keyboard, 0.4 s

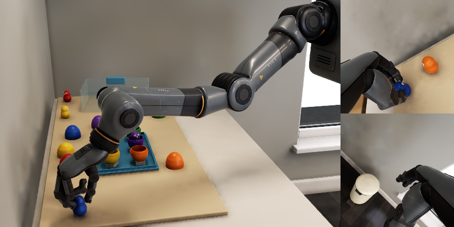R 608 396 1736, 0 100 0, -36 0 93, 96, tips 17 -13 122, 29 106 123, 6 107 125, -18 107 121. L -204 511 856, 0 100 0, 93 0 37, 20, tips 17 -28 123, 25 -65 125, 6 -63 124, -13 -40 63. Base. Camera 1386, 0 34 94, 100 1 0

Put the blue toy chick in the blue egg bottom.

L> d2 r35 w36 x15 thumb 0 -1 0 middle 0 1 0 ring 0 0 -3
